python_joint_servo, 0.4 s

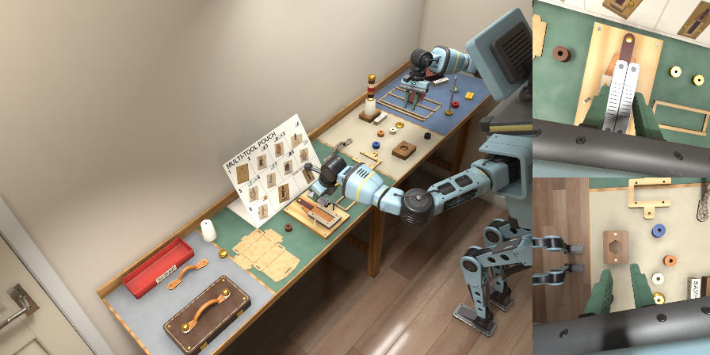R joints 115 14 -69 73 -84 92 -42, 566 2 1013, -7 36 -93, 98 21 1, 25. L joints 100 73 -66 73 -96 73 -2, 571 601 929, 38 -1 -92, 1 -100 1, 32. Torso joints 392. Base. Camera -270 1517 2213, 57 -46 -68, -70 -71 -11
right.servo_j([2.005, 0.240, -1.213, 1.276, -1.473, 1.606, -0.735])
right.gripper.move(0.025)
left.servo_j([1.752, 1.279, -1.154, 1.267, -1.667, 1.271, -0.030])
left.gripper.move(0.032)
torso.move(0.392)
base.move(0.000, 0.000, 0.000)

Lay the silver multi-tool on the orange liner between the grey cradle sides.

right.servo_j([2.005, 0.239, -1.213, 1.276, -1.473, 1.606, -0.734])
left.servo_j([1.752, 1.280, -1.153, 1.268, -1.666, 1.272, -0.031])
left.gripper.move(0.022)
base.move(0.000, -0.006, 0.002)
